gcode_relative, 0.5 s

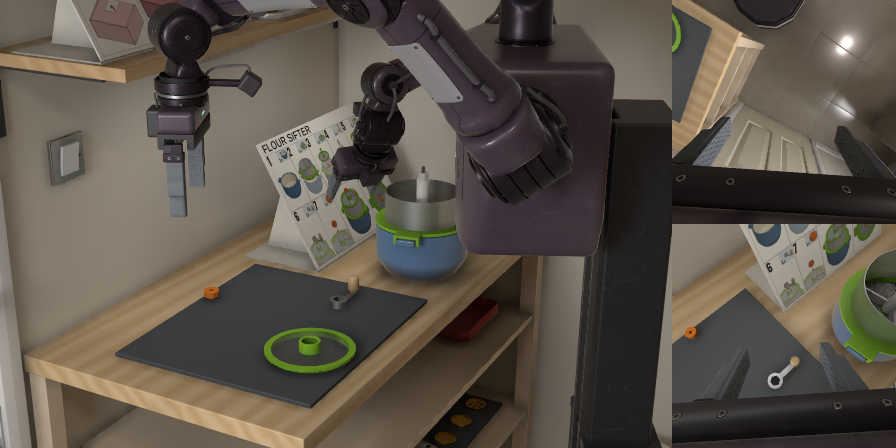R 320 -535 244, 29 -57 -77, -89 -46 0, 74. L 492 144 465, 0 0 -100, 0 100 0, 110. Base. Camera 198 1490 927, 7 -93 -35, -100 -7 0

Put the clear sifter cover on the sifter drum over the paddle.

T1 G91 G1 X22.7 Y104.5 Z-51.7 A-0.2 B-0.2 C14.6 S73.8
